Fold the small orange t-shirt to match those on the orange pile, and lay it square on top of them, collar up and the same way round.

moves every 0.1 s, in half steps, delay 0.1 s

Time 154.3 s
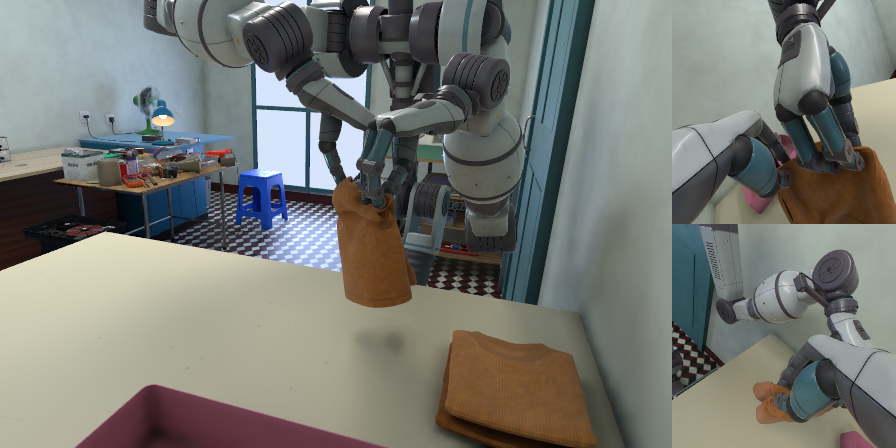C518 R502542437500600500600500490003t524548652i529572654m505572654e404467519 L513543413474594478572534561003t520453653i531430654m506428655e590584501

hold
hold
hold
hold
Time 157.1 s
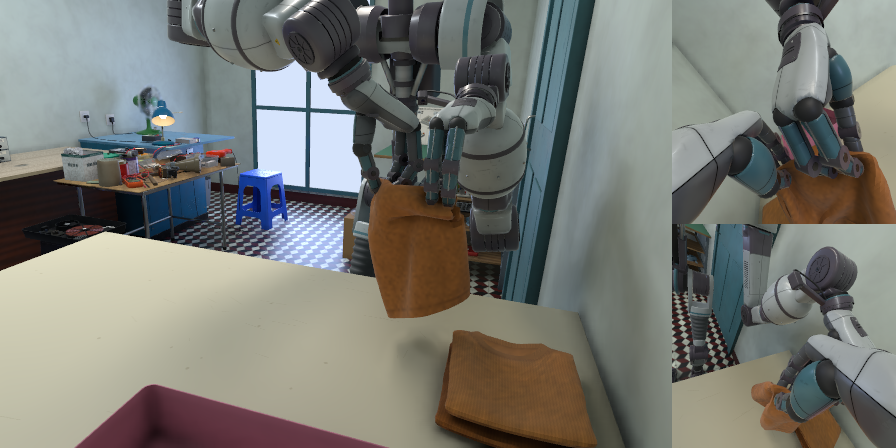C518 R517541430500600501595500530003t524548652i529572654m505572653e422473503 L537542413487594468535535587003t519453653i531430654m506428655e596587512

R512498495500490500500 L518498500500488500500
R507498496 L511500501
R504500499499498501500
hold
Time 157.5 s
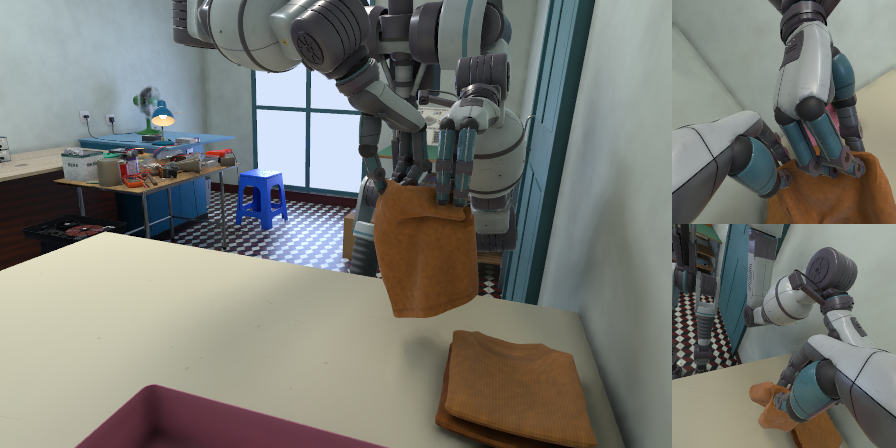C518 R519541429500600500593500535003t524548652i529572654m505572653e425474500 L540542414489594468529534589003t519453653i531430654m506428655e595587513

hold
hold
hold
hold
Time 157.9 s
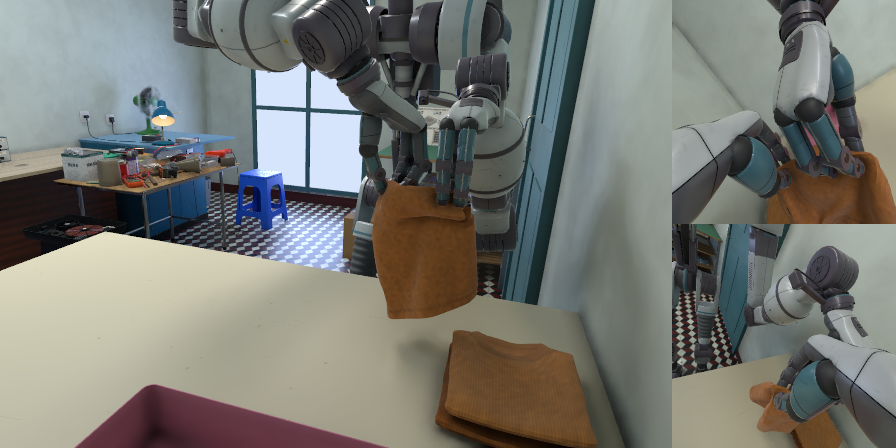C518 R519541429499600500593501536003t524548652i529572654m505572653e425473500 L540542414489594468529534589003t519453653i531430654m506428655e595587513

hold
hold
hold
hold
